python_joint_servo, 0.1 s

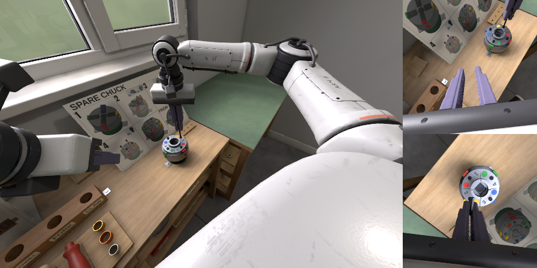R joints 98 38 -91 90 -85 93 -92, 507 -192 152, 2 -1 -100, 57 82 1, 5. L joints 85 30 -62 131 -108 99 64, 407 35 242, 47 -27 -84, -50 -87 0, 23. Torso joints 314. Base. Camera 137 -46 505, 58 -39 -71, -56 -83 0
right.servo_j([1.703, 0.663, -1.595, 1.579, -1.486, 1.621, -1.614])
right.gripper.move(0.005)
left.servo_j([1.481, 0.518, -1.087, 2.288, -1.890, 1.734, 1.118])
left.gripper.move(0.023)
torso.move(0.314)
base.move(0.000, 0.000, 0.000)

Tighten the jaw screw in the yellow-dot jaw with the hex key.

right.servo_j([1.706, 0.658, -1.609, 1.578, -1.483, 1.620, -1.097])
right.gripper.move(0.000)
left.servo_j([1.479, 0.519, -1.089, 2.288, -1.893, 1.733, 1.118])
